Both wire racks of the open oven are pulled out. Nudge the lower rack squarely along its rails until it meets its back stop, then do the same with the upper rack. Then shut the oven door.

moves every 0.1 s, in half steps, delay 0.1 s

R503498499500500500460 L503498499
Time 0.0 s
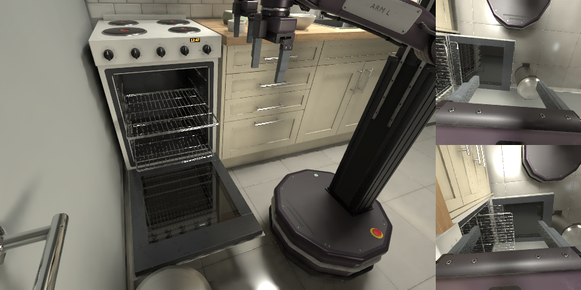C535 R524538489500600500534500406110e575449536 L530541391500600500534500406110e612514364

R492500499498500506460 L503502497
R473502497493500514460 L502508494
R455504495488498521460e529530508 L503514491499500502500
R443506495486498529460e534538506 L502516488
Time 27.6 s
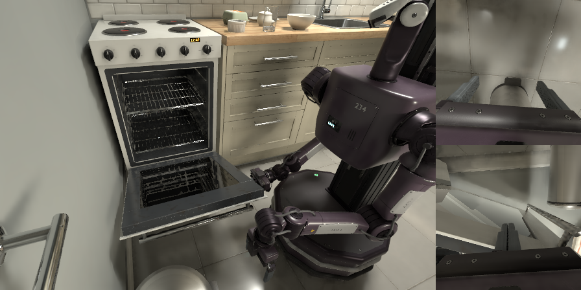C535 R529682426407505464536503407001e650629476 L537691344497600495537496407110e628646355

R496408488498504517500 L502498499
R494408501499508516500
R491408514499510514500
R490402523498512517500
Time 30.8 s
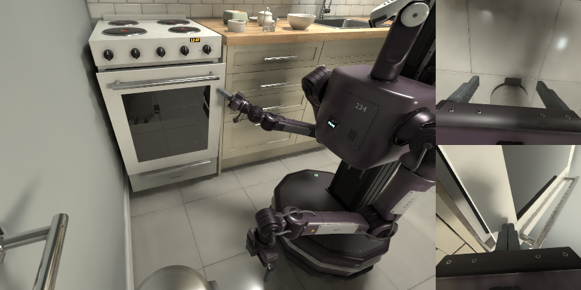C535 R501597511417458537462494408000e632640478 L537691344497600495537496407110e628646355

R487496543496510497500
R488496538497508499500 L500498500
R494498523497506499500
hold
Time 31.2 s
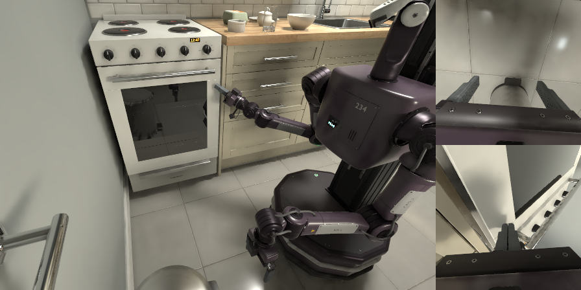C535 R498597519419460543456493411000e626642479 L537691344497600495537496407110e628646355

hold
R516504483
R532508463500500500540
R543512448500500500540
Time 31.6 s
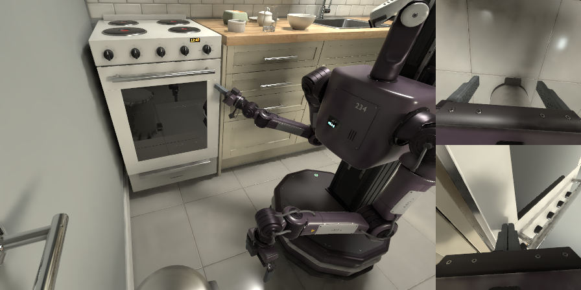C535 R500598517419460544455492411000e630641476 L537691344497600495537496407110e628646355

R549514443500500500540
R549514443501500502540e558472476
R546512446501500502540e552468504
R538510457501500502540e540472520
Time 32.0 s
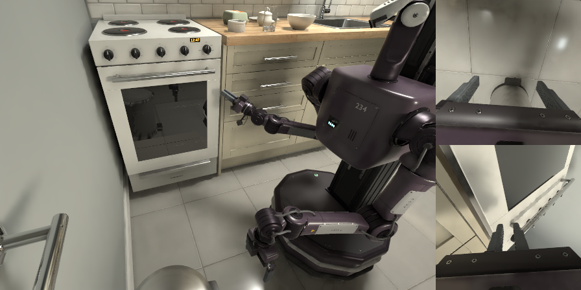C535 R510601505420460544455492411032e643635471 L537691344497600495537496407110e628646355

R528508467500500500540e526480525
R515504481500500500540e511490517 L502500499
R506500495501500502540e503498505
R500498500501500502540
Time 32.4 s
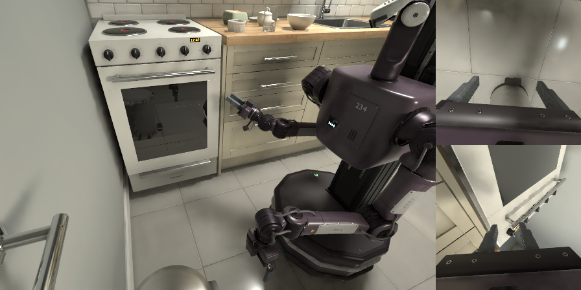C535 R515603499420460544455492411046e647632474 L537691344497600495537496407110e628646355

R500498500500500500540
R502498499500500500540
R502498499500500500530
hold
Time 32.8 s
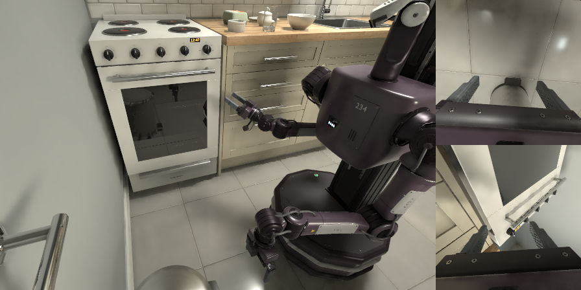C535 R515603499420460544455492411080e646632474 L537691344497600495537496407110e628646355

hold
hold
hold
hold
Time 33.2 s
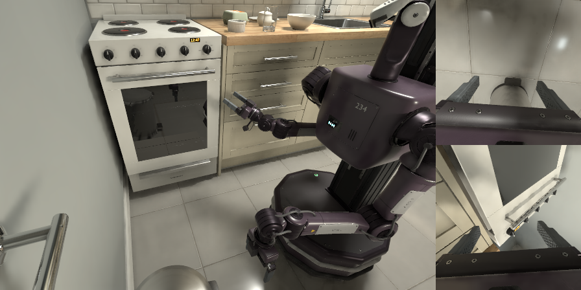C535 R515603499420460544455492411110e646632474 L537691344497600495537496407110e628646355

hold
hold
hold
hold
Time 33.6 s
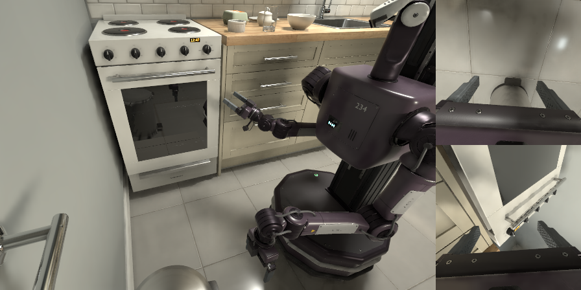C535 R515603499420460544455492411110e646632474 L537691344497600495537496407110e628646355

hold
hold
hold
hold
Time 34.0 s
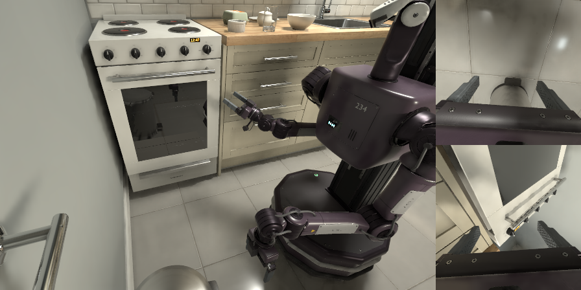C535 R515603499420460544455492411110e646632474 L537691344497600495537496407110e628646355

done
